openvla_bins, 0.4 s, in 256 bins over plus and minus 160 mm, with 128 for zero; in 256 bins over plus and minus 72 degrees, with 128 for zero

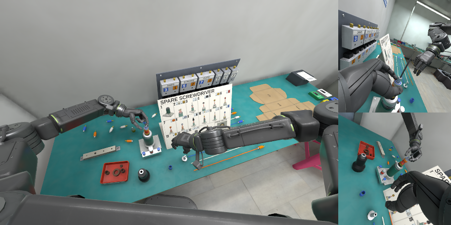R 49 161 553, 0 61 79, -83 -44 35, 31, tips 13 18 105, 20 61 105, 5 61 105, -8 34 56, -18 33 50. L -118 64 589, 53 85 -7, -81 47 -36, 11, tips 13 -23 104, 14 -55 105, 6 -37 62, -8 -34 55, -18 -33 49. Base. Head 4 52. Camera 701, 0 -61 -79

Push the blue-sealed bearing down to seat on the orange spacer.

128 128 128 128 128 128 97 128 128 128 128 128 128 128 128 128 128 128 128 128 128 128 128 126 125 128 128 128 40 128 127 128 127 129 128 128 128 128 128 128 128 128 128 128 128 128 128 128 128
